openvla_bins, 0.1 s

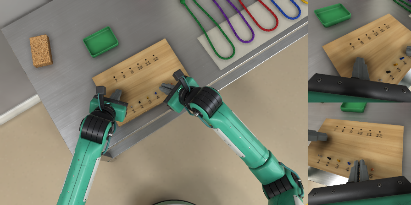R 34 -50 1006, -55 -24 80, 60 -78 17, 3. L -124 -31 1006, 20 -51 84, 97 25 -7, 0. Camera 1003, -1 -22 -97

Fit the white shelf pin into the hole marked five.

128 128 126 128 128 128 43 128 127 125 128 128 128 0
